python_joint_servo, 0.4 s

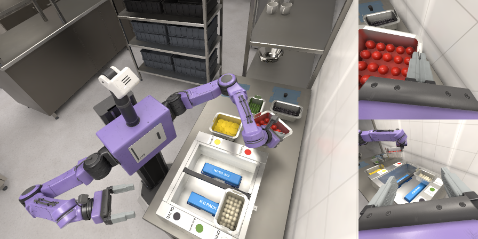R joints 103 112 109 140 -12 -49 143, 364 -213 380, 50 85 -16, 86 -47 19, 94. L joints 117 57 70 99 -1 139 50, 561 445 242, 24 77 -59, 96 -29 0, 3. Torso joints 665. Base. Camera 715 -164 1072, -54 34 -77, 67 73 -15
right.servo_j([1.805, 1.956, 1.898, 2.444, -0.218, -0.861, 2.495])
right.gripper.move(0.094)
left.servo_j([2.038, 1.002, 1.226, 1.732, -0.014, 2.424, 0.872])
left.gripper.move(0.003)
torso.move(0.665)
base.move(0.000, 0.000, 0.000)

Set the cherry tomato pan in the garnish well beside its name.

right.servo_j([1.806, 1.959, 1.896, 2.445, -0.215, -0.863, 2.493])
left.servo_j([2.037, 0.950, 1.317, 1.996, 0.069, 2.368, 0.890])
left.gripper.move(0.000)
